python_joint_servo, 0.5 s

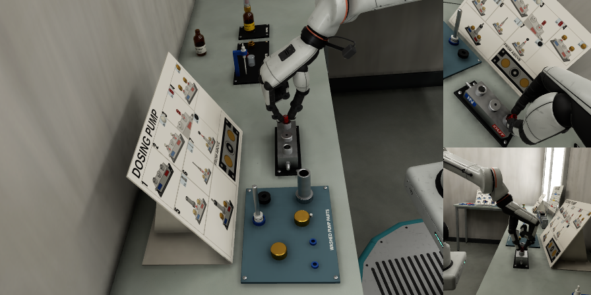R joints 37 -13 122 19 54 -74, 478 -187 79, 1 -1 -100, 100 8 1, 0, tips 22 52 176, 23 82 178, 10 64 89, -14 61 80, -31 59 72. Torso joints 353. Camera 636 726 793, 1 -76 -65, -99 10 -14
arm.servo_j([0.648, -0.233, 2.136, 0.336, 0.937, -1.295])
arm.gripper.move(0.000)
arm.move_thumb(0.022, 0.052, 0.176)
arm.move_index(0.023, 0.082, 0.178)
arm.move_middle(0.010, 0.064, 0.089)
arm.move_ring(-0.014, 0.061, 0.080)
arm.move_little(-0.031, 0.059, 0.072)
torso.move(0.353)

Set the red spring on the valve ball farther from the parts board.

arm.servo_j([0.648, -0.234, 2.143, 0.341, 0.931, -1.298])
arm.move_thumb(0.023, 0.056, 0.175)
arm.move_index(0.023, 0.078, 0.177)
arm.move_ring(-0.014, 0.061, 0.079)
arm.move_little(-0.030, 0.058, 0.073)
